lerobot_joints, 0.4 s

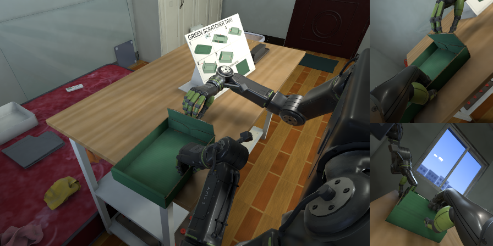R joints 28 25 -7 76 108 -89 -76, 478 -149 864, 2 71 -71, 5 71 71, 26, tips 15 26 124, 21 67 125, 4 68 125, -13 69 121, -28 71 109. L joints 30 23 -64 127 0 -91 57, 386 15 805, 15 -4 -99, -96 22 -15, 0, tips 16 -40 123, 21 -52 126, 3 -49 125, -12 -46 121, -28 -49 109. Torso joints 371. Base. Camera 131 437 1384, 43 -65 -63, -83 -56 0
{"right_j1.pos": 27.9, "right_j2.pos": 25.4, "right_j3.pos": -7.1, "right_j4.pos": 76.1, "right_j5.pos": 107.8, "right_j6.pos": -88.7, "right_j7.pos": -76.3, "right_grip.pos": 28, "right_thumb_x.pos": 15.1, "right_thumb_y.pos": 26.0, "right_thumb_z.pos": 124.1, "right_index_x.pos": 20.8, "right_index_y.pos": 66.5, "right_index_z.pos": 124.7, "right_middle_x.pos": 4.2, "right_middle_y.pos": 68.3, "right_middle_z.pos": 125.1, "right_ring_x.pos": -12.6, "right_ring_y.pos": 69.2, "right_ring_z.pos": 121.4, "right_little_x.pos": -27.7, "right_little_y.pos": 71.2, "right_little_z.pos": 109.1, "left_j1.pos": 29.7, "left_j2.pos": 23.0, "left_j3.pos": -63.7, "left_j4.pos": 127.4, "left_j5.pos": -0.2, "left_j6.pos": -91.5, "left_j7.pos": 56.5, "left_grip.pos": 0, "left_thumb_x.pos": 16.2, "left_thumb_y.pos": -39.9, "left_thumb_z.pos": 123.4, "left_index_x.pos": 21.1, "left_index_y.pos": -52.5, "left_index_z.pos": 126.2, "left_middle_x.pos": 2.8, "left_middle_y.pos": -49.0, "left_middle_z.pos": 124.5, "left_ring_x.pos": -12.3, "left_ring_y.pos": -45.7, "left_ring_z.pos": 120.8, "left_little_x.pos": -28.1, "left_little_y.pos": -49.3, "left_little_z.pos": 109.4, "t1.pos": 371.4, "forward.pos": 0.0, "left.pos": 0.0, "turn_left.pos": 0.0}

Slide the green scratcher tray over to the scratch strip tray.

{"right_j1.pos": 27.5, "right_j2.pos": 23.2, "right_j3.pos": -8.7, "right_j4.pos": 73.7, "right_j5.pos": 106.0, "right_j6.pos": -87.7, "right_j7.pos": -79.3, "right_grip.pos": 30, "right_thumb_x.pos": 15.2, "right_thumb_y.pos": 25.6, "right_thumb_z.pos": 124.2, "right_index_x.pos": 20.8, "right_index_y.pos": 69.5, "right_index_z.pos": 125.7, "right_middle_x.pos": 4.2, "right_middle_y.pos": 68.1, "right_middle_z.pos": 125.2, "right_ring_x.pos": -12.6, "right_ring_y.pos": 69.1, "right_ring_z.pos": 121.4, "right_little_x.pos": -27.6, "right_little_y.pos": 71.0, "right_little_z.pos": 109.1, "left_j1.pos": 29.4, "left_j2.pos": 23.2, "left_j3.pos": -63.9, "left_j4.pos": 126.8, "left_j5.pos": 0.1, "left_j6.pos": -91.2, "left_j7.pos": 56.5, "left_grip.pos": 0, "left_thumb_x.pos": 16.1, "left_thumb_y.pos": -74.9, "left_thumb_z.pos": 103.4, "left_index_x.pos": 18.0, "left_index_y.pos": -23.6, "left_index_z.pos": 110.3, "left_middle_x.pos": 4.2, "left_middle_y.pos": -42.2, "left_middle_z.pos": 121.2, "left_ring_x.pos": -11.7, "left_ring_y.pos": -43.5, "left_ring_z.pos": 119.8, "left_little_x.pos": -28.0, "left_little_y.pos": -49.2, "left_little_z.pos": 109.4, "t1.pos": 371.2, "forward.pos": 0.0, "left.pos": 0.0, "turn_left.pos": 0.0}
